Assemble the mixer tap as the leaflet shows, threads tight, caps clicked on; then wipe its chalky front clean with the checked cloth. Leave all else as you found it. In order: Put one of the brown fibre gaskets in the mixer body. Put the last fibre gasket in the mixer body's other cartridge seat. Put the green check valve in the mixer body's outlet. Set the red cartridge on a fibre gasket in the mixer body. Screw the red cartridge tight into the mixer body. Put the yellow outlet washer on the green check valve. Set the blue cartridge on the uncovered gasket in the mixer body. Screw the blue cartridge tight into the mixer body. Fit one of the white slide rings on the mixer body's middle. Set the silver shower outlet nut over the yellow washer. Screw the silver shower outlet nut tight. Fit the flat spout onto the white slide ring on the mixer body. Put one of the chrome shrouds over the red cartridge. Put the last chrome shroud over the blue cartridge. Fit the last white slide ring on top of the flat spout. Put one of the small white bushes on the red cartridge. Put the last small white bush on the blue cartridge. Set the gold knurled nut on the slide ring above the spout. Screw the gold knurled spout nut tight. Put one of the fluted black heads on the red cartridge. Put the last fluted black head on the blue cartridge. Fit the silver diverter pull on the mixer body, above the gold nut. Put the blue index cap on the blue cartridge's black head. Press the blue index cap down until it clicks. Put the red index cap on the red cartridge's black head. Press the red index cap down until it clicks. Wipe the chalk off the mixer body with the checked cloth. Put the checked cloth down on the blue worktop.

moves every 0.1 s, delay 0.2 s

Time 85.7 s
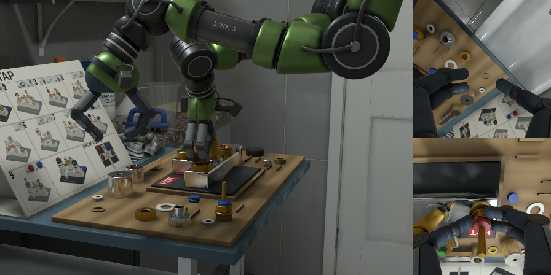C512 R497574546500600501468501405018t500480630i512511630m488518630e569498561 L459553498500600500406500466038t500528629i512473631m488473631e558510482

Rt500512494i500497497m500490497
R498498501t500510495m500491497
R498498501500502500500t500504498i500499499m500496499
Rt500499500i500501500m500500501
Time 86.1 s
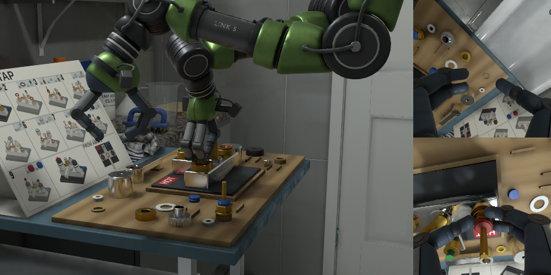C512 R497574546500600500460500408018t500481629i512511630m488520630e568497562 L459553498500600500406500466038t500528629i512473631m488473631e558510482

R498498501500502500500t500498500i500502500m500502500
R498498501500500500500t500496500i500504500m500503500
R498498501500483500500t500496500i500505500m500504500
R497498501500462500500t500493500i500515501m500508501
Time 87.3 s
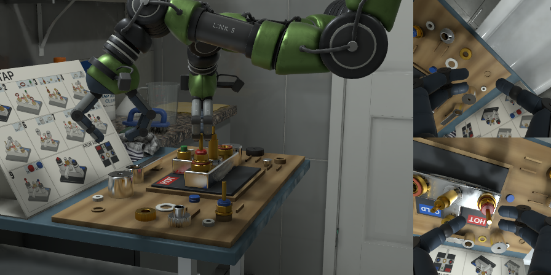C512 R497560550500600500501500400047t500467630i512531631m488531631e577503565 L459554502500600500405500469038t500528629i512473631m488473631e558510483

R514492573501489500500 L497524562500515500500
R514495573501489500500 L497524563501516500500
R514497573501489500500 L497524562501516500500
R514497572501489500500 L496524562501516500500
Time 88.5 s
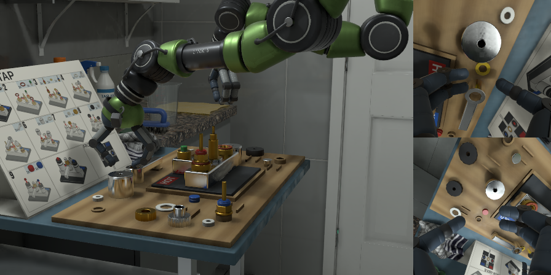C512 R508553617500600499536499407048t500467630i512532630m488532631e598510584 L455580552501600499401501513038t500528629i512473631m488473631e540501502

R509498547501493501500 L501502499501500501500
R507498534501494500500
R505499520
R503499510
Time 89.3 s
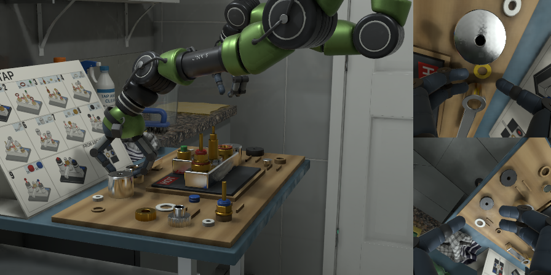C512 R512553643500600500548500412048t500467630i512532630m488532631e597510589 L455584553500600500401500514038t500528629i512473631m488473631e539500503

hold
hold
R501499498 L500499499
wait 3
L501506498
L501512497
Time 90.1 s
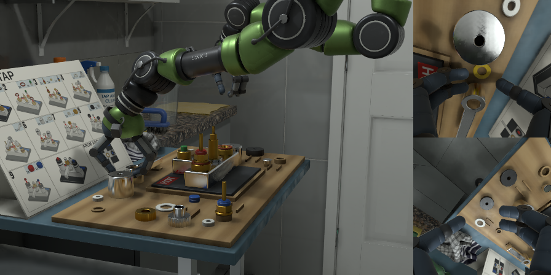C512 R512553643500600500548500412048t500467630i512532630m488532631e597510589 L454584553500600500401500514038t500528629i512473631m488473631e539500503

L501516497
L501516498
L501512499
L501508499t500496500i500504500m500504500
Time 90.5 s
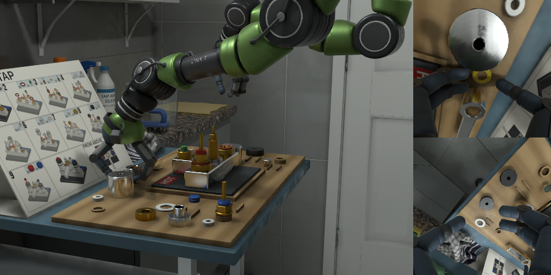C512 R512553643500600500548500412048t500467630i512532630m488532631e597510589 L454588552500600500401500514038t500528629i512473631m488473631e538499504

L501504499500501500500t500488500i500512500m500512500
Li500512500m500512500
Lt500488500i500512500m500512500
Lt500499499i500501499m500501499
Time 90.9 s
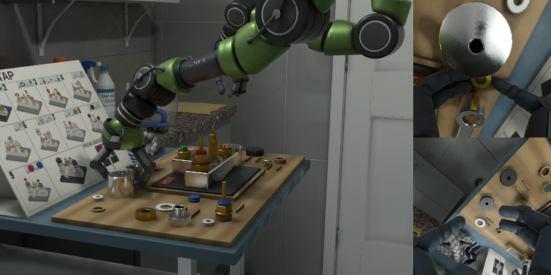C512 R512553643500600500548500412048t500467630i512532630m488532631e597510589 L454590553500600500401500514025t500522629i512480631m488480631e536498505

Lt500498498i500502498m500502498
L502502498t500498498i500502497m500502497
L502493498t500495498i500504498m500504498
L504483499
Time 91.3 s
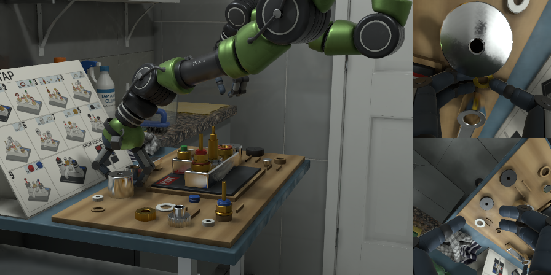C512 R512553643500600500548500412048t500467630i512532630m488532631e597510589 L454590553500600500401500515019t500518628i512482631m488483631e536498505

L510470503500497500500
L519460510500494500500
L533459517500489500500
L544462524500484500500
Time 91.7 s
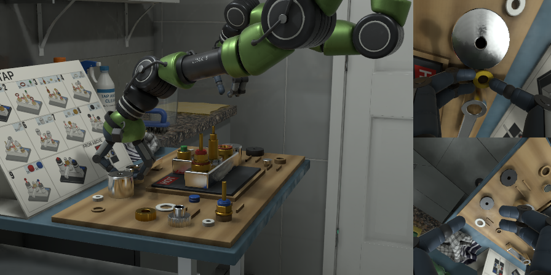C512 R512553643500600500548500412048t500467630i512532630m488532631e597510589 L456585553500600500401500513019t500518629i512483631m488483631e539500503

L552467528500481500500
L554470530500480500500
L551476528500481500500
L545482525500483499500
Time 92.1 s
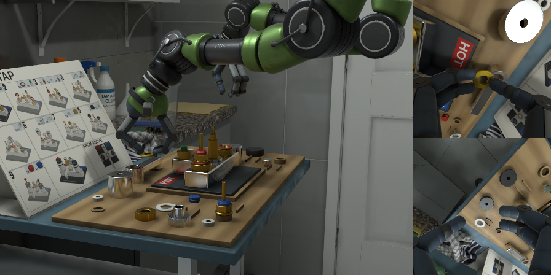C512 R512553643500600500548500412048t500467630i512532630m488532631e597510589 L469573561500600500400500496019t500518629i512483631m488483631e548504502

L536489519500486499500
L527494514500490499500
L516497508
hold
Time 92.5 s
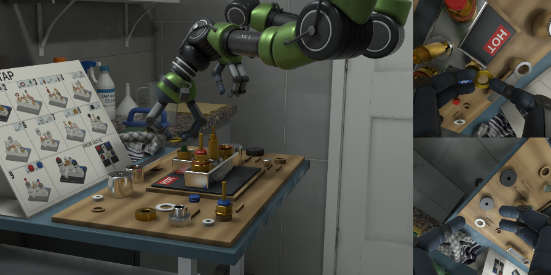C512 R512553643500600500548500412048t500467630i512532630m488532631e597510589 L483567568500600500402500478019t500518629i512483631m488483630e554505504

L503499500
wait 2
L502504498500500502500
L503508498501500503500
L504510498501500503500
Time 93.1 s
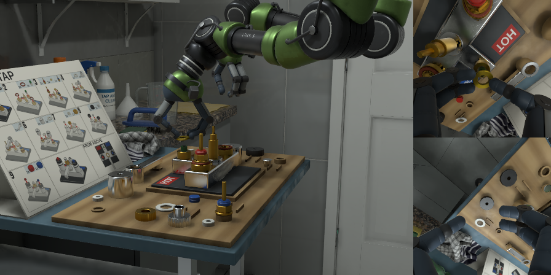C512 R512553643500600500548500412048t500467630i512532630m488532631e597510589 L486567570500600500403500475019t500518629i512483631m488483630e555505505

L502509499
L501508499500500502500
L501508499
hold
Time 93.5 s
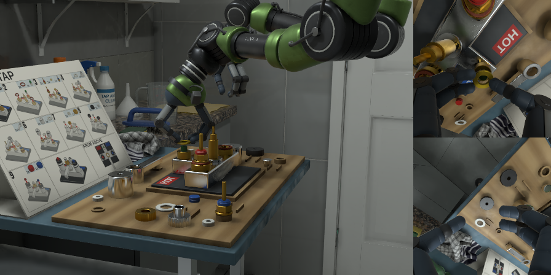C512 R512553643500600500548500412048t500467630i512532630m488532631e597510589 L486570570497600501403498475019t500518629i512483631m488483630e556505504

hold
hold
Lt500494497i500504499m500503499
hold
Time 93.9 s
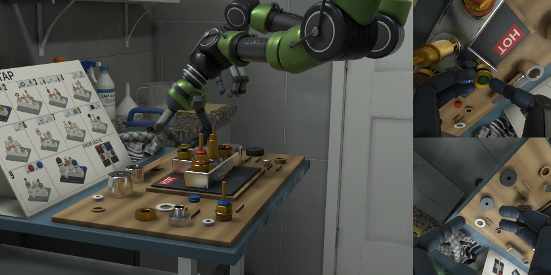C512 R512553643500600500548500412048t500467630i512532630m488532631e597510589 L486572570496600501403497475019t500518629i512483631m488483630e556505505

hold
hold
L500500499
L500503499
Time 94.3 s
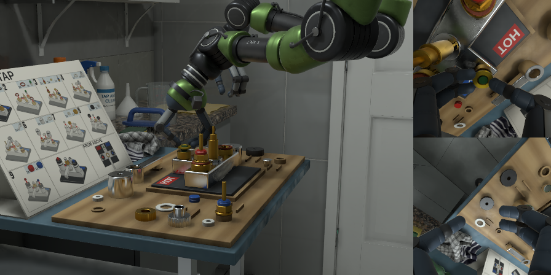C512 R512553643500600500548500412048t500467630i512532630m488532631e597510589 L486572570496600501403497475018t500518629i512482631m488483631e556505504

L500506499t500496498i500503499m500503499
Lt500499500i500501500m500501500
L501503500500501500500t500501500i500499500m500499500
L501500500t500502500i500498500m500498500
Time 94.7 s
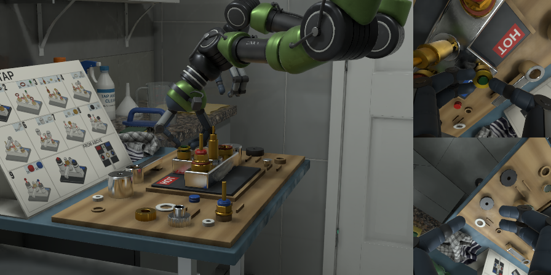C512 R512553643500600500548500412048t500467630i512532630m488532631e597510589 L486573570496600500403497475019t500518629i512482631m488482631e556505505

L501498499t500504500i500496500m500496500
L501490499t500505500i500495500m500495500
L501479497
L503465492t500505500i500495499m500495499
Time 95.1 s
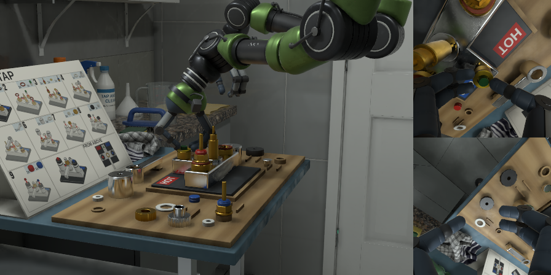C512 R512553643500600500548500412048t500467630i512532630m488532631e597510589 L486574570496600500403497476022t500520629i512481631m488481631e556505505

L506457483500501500500t500504501
L511460466500501499500
L515469451500502499500
L518480439500502499500
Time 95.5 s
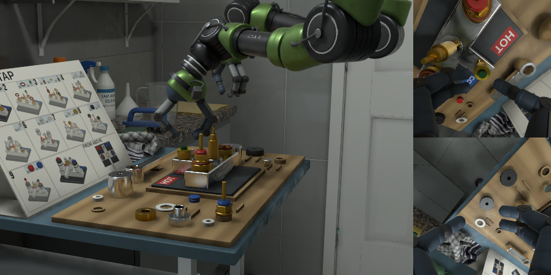C512 R512553643500600500548500412048t500467630i512532630m488532631e597510589 L487565568496600501403496476033t500525629i512475631m488475631e558506502

L520488434500502499500
L521497432499502499500
L521505432499502498500
L520512433499502498500
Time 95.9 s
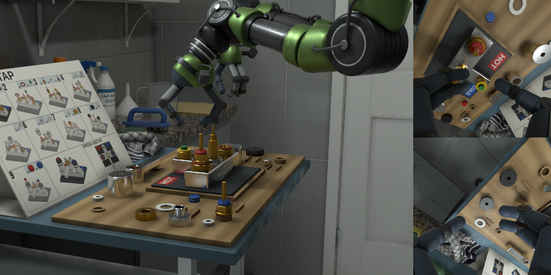C512 R512553643500600500548500412048t500467630i512532630m488532631e597510589 L492557551497600501402497478035t500527629i512474630m488474630e566510489

L520516434499502499500
L520517435499502499500
L520517436499502499500
L519516441500502499500
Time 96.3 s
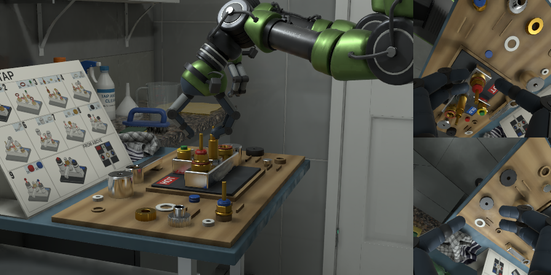C512 R512553643500600500548500412048t500467630i512532630m488532631e597510589 L498559530499600501402499480035t500527629i512474630m488474630e579512475

L517514448
L513511460500501500500
L509508472
L505504484
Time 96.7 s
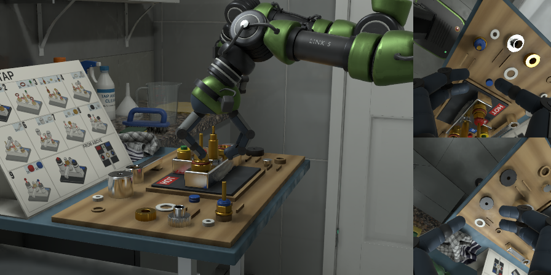C512 R512552642500600500548500412048t500467630i512532630m488532631e597510589 L504565511500600501402500482035t500527629i512474630m488474630e593510466

hold
L502500497
hold
hold
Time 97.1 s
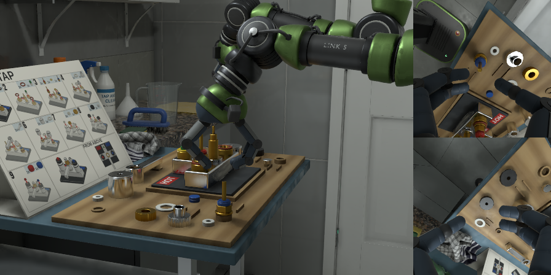C512 R512553643500600500548500412048t500467630i512532630m488532631e597510589 L506567504500600501401500483035t500527629i512474630m488474630e599508465

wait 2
L501509499
L502518499
L503529499
L503535499
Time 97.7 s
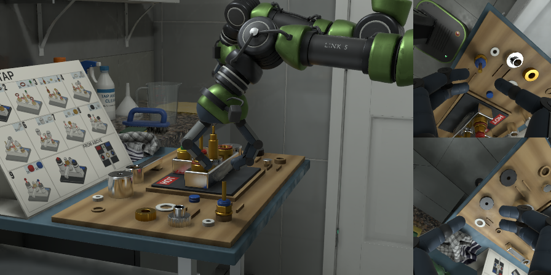C512 R512552643500600500548500412048t500467630i512532630m488532631e597510589 L506567503500600500401500483035t500527629i512474630m488474630e599508465

L503536499
L502533499
L502527499
L501522499t500496500i500504500m500504500
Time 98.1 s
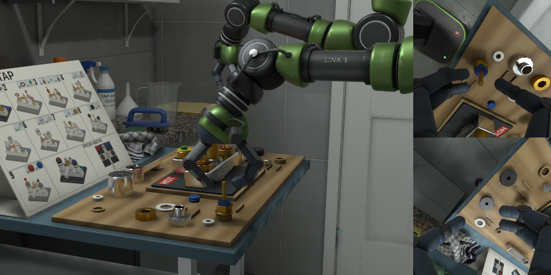C512 R512553643500600500548500412048t500467630i512532630m488532631e597510589 L507577503500600500401500483035t500527629i512474630m488474630e599508465

L501516499t500488500i500512500m500512500
L501510500t500488500i500512500
L501505500t500492500i500508500
L501502500499501500500t500500498i500500499m500500499
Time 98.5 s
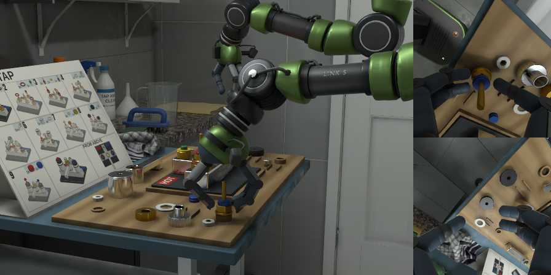C512 R512553643500600500548500412048t500467630i512532630m488532631e597510589 L507585503500600500401500483028t500523630i512478631m488478630e597509465

Lt500498497i500501498m500501498
L501501500t500496496i500502497m500502497
L501491500500500500500m500502499
L501480501t500495498i500504499m500504499
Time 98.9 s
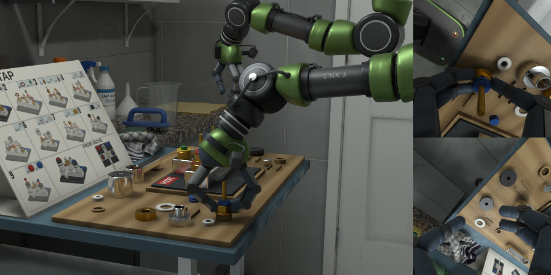C512 R512553642500600500548500412048t500467630i512532630m488532631e597510589 L507586503500600500401500483020t500519629i512482630m488481630e597509465

L501466508500497501500
L501457518500495501500t500496499
L502457536500491500500
L502462551500487500500
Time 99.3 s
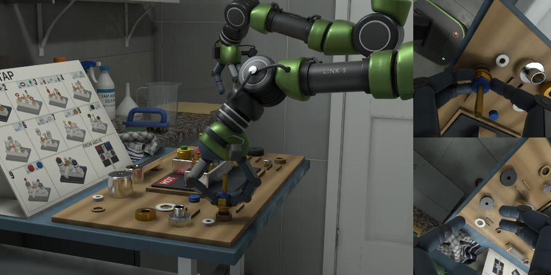C512 R512553643500600500548500412048t500467630i512532630m488532631e597510589 L507582504500600500401500483019t500518628i512481630m488481630e598508465

L501468563500484500500
L501470568500482500500
L502471570501482499500
L503471570501482499500
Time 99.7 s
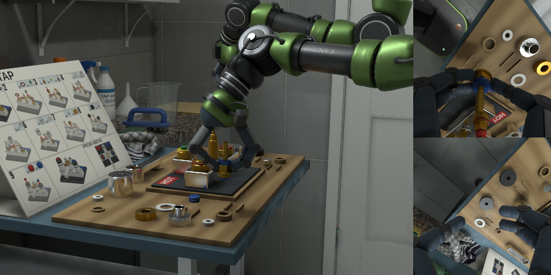C512 R512552642500600500548500412048t500467630i512532630m488532631e597510589 L507569517499600499404499471019t500518629i512482631m488481630e589510466

L503472569501482499500
L503472569500482500500
R501499499 L503472569500482500500
L503475569500482500500
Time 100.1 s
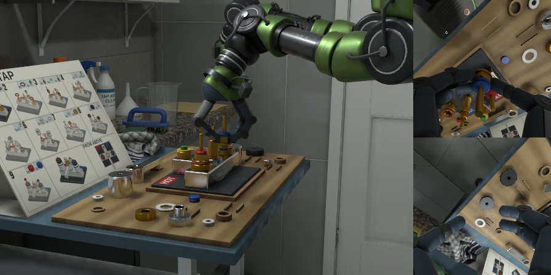C512 R512553643500600500548500412048t500467630i512532630m488532631e597510589 L507561540500600500412500453019t500518629i512482631m488481630e575512479

L503493566500483499500
L502513562500484499500
L502529553500487499500
L502534544501489500500
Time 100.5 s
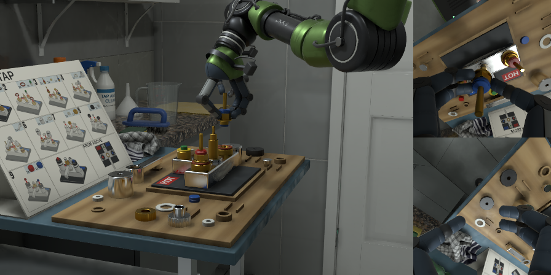C512 R512553643500600500548500412048t500467630i512532630m488532631e597510589 L508554562499600500423499436019t500518629i512482631m488481630e564508499

L502529533501491500500
L502522522
L501512512501496500500
hold
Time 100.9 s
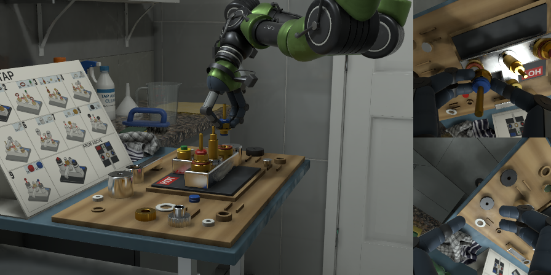C512 R512553643500600500548500412048t500467630i512532630m488532631e597510589 L508564578500600499433499426019t500518629i512482631m488481630e558502514

L501501501
hold
hold
hold
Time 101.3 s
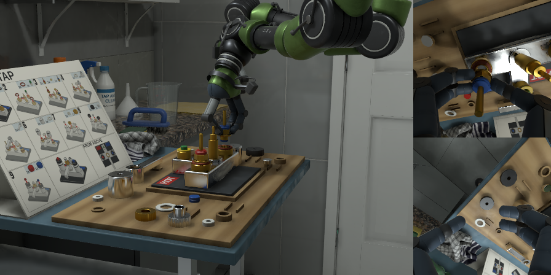C512 R512553643500600500548500412048t500467630i512532630m488532631e597510589 L508567581500600500435500424019t500518629i512482631m488481630e557500517

L500502499503500500500
L500505498504500500500
L500508497504500500500
L500509497503500500500t500497499i500505497
L501509498
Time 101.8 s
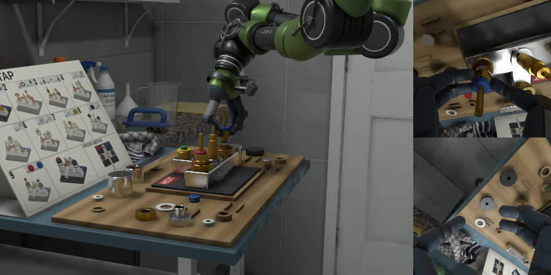C512 R512553643500600500548500412048t500467630i512532630m488532631e597510589 L508568582500600502435502424019t500518629i512482631m488481630e557501517

L501508499
L501505499
hold
hold
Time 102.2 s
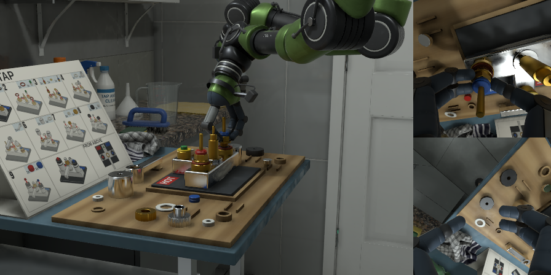C512 R512553643500600500548500412048t500467630i512532630m488532631e597510589 L508571581501600504435503424020t500518629i512482630m488482630e557501516

hold
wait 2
L500501499t500495498i500505497m500505498
L500503499500502500500t500490495i500509495m500508496
L500503499500508500500t500488494i500510494m500510495
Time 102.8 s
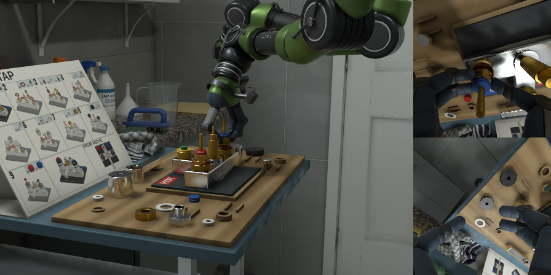C512 R512553643500600500548500412048t500467630i512532630m488532631e597510589 L508571581501600504435504424020t500518629i512482630m488482630e557501516

L500501499500515501500t500488494i500511494m500511495
L500500499500521500500
L500500499500524500500
L500500499500525500500
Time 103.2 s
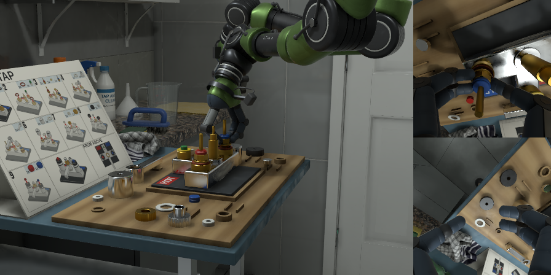C512 R512552643500600500548500412048t500467630i512532630m488532631e597510589 L509572581501600504428503430019t500518629i512482630m488482630e558502515

L500500499500528501500
L500501499501541501500t500490495m500510495
L500501499501556502500
L500501499501567502500
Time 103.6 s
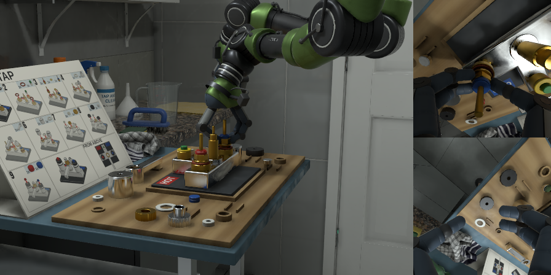C512 R512553643500600500548500412048t500467630i512532630m488532631e597510589 L509572581502600504411503454019t500517629i512482630m488482630e560504511

L500501499502572503500t500491496i500510495m500510496
L500500498502572503500
L500501498502569504500t500492496i500509495m500509496
L500500499501551504500t500496498i500504498m500504498
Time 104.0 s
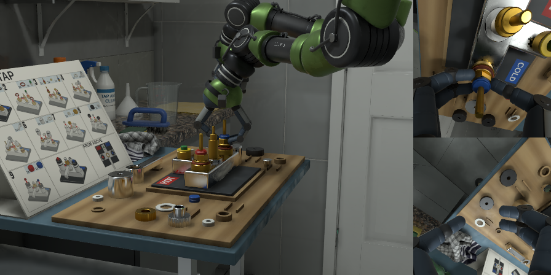C512 R512552643500600500548500412048t500467630i512532630m488532631e597510589 L509572581504600503403503523019t500518629i512482630m488482630e564508501

L500500499498528504500t500500499i500499500m500499500
L501500499497496503500t500502500i500498500m500498500
L501500499498468502500t500503500i500497500m500497500
L501500499499446501500t500504500i500496500m500496500
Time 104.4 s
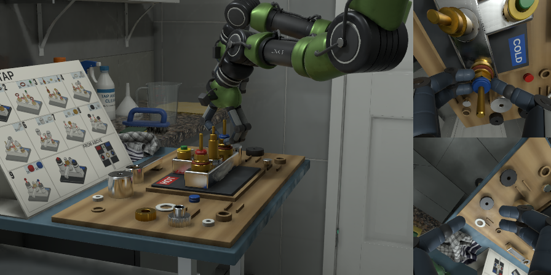C512 R512552643500600500548500412048t500467630i512532630m488532631e597510589 L509572582501600501427500569020t500519629i512481630m488481630e566509495

L501500499500434501500i500496500
L500498500500428501500t500502500
L500498500500426501500i500499500
L500498501500426501500
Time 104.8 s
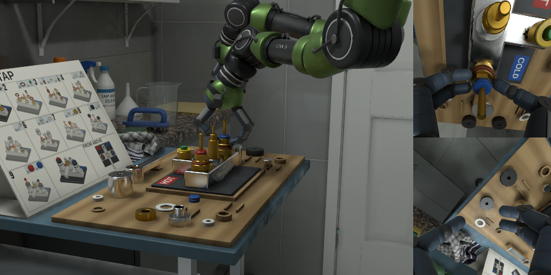C512 R512553643500600500548500412048t500467630i512532630m488532631e597510589 L509573581501600500402501520029t500523629i512477630m488477630e565508500

L500498500499426501500t500501500
L500498500499426501500t500496501i500504501m500504501
L500498499499426500500
L500498499499439500500t500495500i500505500m500505500
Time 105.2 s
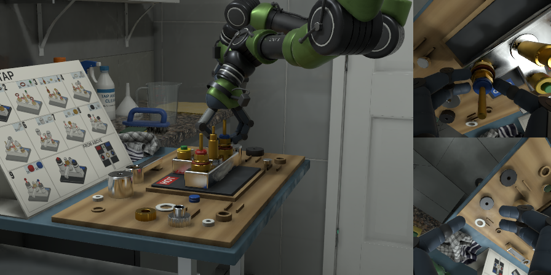C512 R512553643500600500548500412048t500467630i512532630m488532631e597510589 L509573582501600501419501442030t500524629i512477630m488477630e560503512

L501498498t500499500i500502500m500502500
L501498499499497500500t500496498i500502499m500502499
L502499499499531499500t500491495i500506497m500505497
L502499499500556499500t500486492i500510495m500508496
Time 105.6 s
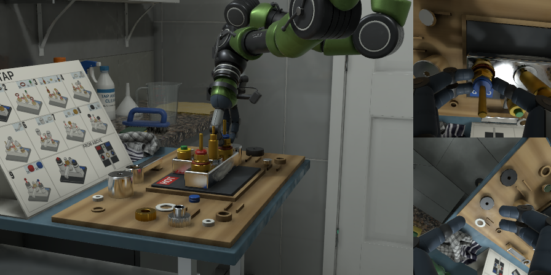C512 R512553643500600500548500412048t500467630i512532630m488532631e597510589 L508573582499600500467500406024t500521630i512480631m488481631e553497522

L501499499500569500500t500487492i500510495m500508496
L501498498500574500500t500486492i500511495m500510496
L501498498500576501500
L500498498500576501500
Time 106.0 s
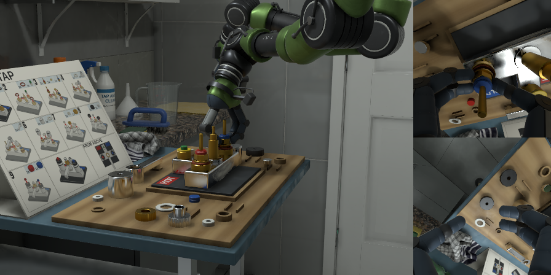C512 R512553643500600500548500412048t500467630i512532630m488532631e597510589 L509573582501600501422501438021t500520629i512481631m488482630e558501517

L500498498500576502500t500487493
L500498498501574502500
L500498498502572502500
L499498498502562502500t500491496i500508497m500507497
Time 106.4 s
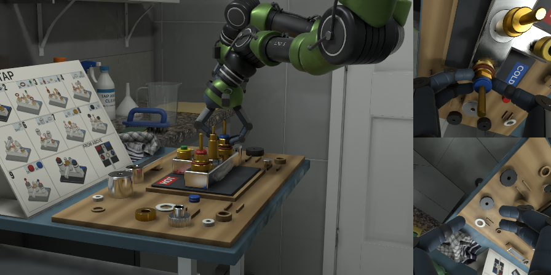C512 R512553643500600500548500412048t500467630i512532630m488532631e597510589 L509573582502600499401502516021t500519629i512481631m488482630e563507504

L499498499502541502500t500498499i500502499m500502499
L499499499502513502500t500501500i500499500m500499500
L499499499501482501500t500502500i500497500m500497500
L499499499501457501500t500504500i500496500m500496500
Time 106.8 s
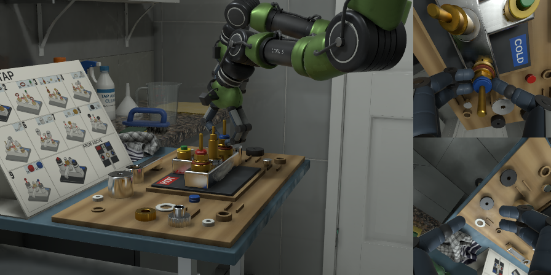C512 R512553643500600500548500412048t500467630i512532630m488532631e597510589 L509573582501600499429501570022t500520629i512480631m488481631e565509496

L500499499500440501500
L500499500500431501500
L500498501500427502500m500498500
L500498501500425502500t500501500
